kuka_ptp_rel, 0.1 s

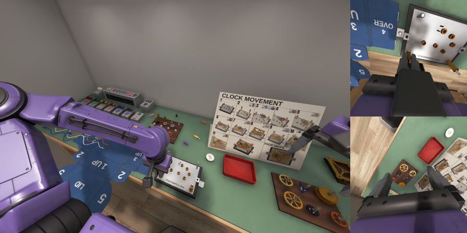R joints 155 60 60 115 82 131 -132, 370 -246 274, 0 0 -100, 69 72 0, 94. L joints 146 50 45 143 -45 -79 97, 312 161 63, 1 0 -100, 0 -100 0, 11. Torso joints 672. Base. Head 20 40. Camera 129 29 547, 72 26 -65, 34 -94 0

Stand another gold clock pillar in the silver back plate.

L: PTP_REL {A1 0.20, A2 -0.03, A3 0.07, A4 0.06, A5 0.10, A6 -0.09, A7 0.09}
L: GRIP(26.1)
